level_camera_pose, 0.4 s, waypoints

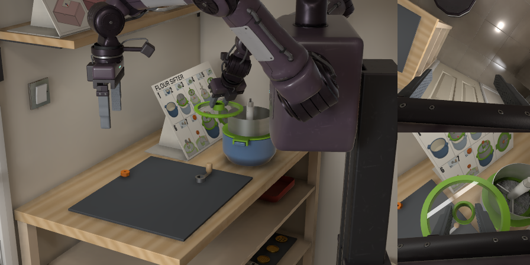R 64 671 2087, -27 77 58, 91 0 41, 39. L -195 463 1364, 0 100 0, -7 0 -100, 110. Base. Camera 927, 0 35 94, 100 0 0
R516668772473577558591500541039 L451616591500600500493500400110 B500500500

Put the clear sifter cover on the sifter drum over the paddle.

R542664801490576564599500516029
